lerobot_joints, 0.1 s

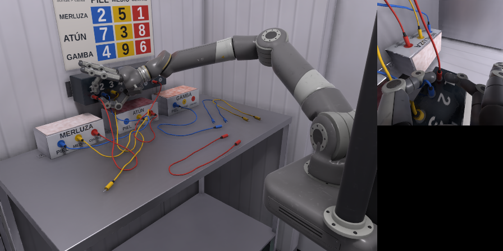R joints 26 62 67 77 7 38 -103, 767 368 166, 23 91 -34, -6 37 93, 17, tips 0 -21 158, 30 122 160, 0 19 159, -30 122 159. Torso joints 680. Base. Camera -266 682 475, 76 -52 -39, -58 -82 -2
{"j1.pos": 25.6, "j2.pos": 62.3, "j3.pos": 67.1, "j4.pos": 77.2, "j5.pos": 7.2, "j6.pos": 38.0, "j7.pos": -102.6, "grip.pos": 11, "thumb_x.pos": 0.0, "thumb_y.pos": -21.1, "thumb_z.pos": 157.6, "index_x.pos": 30.3, "index_y.pos": 121.7, "index_z.pos": 159.7, "middle_x.pos": 0.0, "middle_y.pos": 19.2, "middle_z.pos": 159.4, "ring_x.pos": -30.3, "ring_y.pos": 122.3, "ring_z.pos": 159.2, "t1.pos": 680.4, "forward.pos": 0.0, "left.pos": 0.0, "turn_left.pos": 0.0}

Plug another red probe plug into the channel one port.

{"j1.pos": 31.5, "j2.pos": 60.2, "j3.pos": 70.4, "j4.pos": 86.3, "j5.pos": 9.1, "j6.pos": 34.3, "j7.pos": -102.8, "grip.pos": 12, "thumb_x.pos": 0.0, "thumb_y.pos": -22.2, "thumb_z.pos": 157.6, "index_x.pos": 30.3, "index_y.pos": 124.2, "index_z.pos": 156.8, "middle_x.pos": 0.0, "middle_y.pos": 19.4, "middle_z.pos": 159.7, "ring_x.pos": -30.3, "ring_y.pos": 124.3, "ring_z.pos": 157.3, "t1.pos": 680.5, "forward.pos": -0.1, "left.pos": 0.0, "turn_left.pos": 0.0}
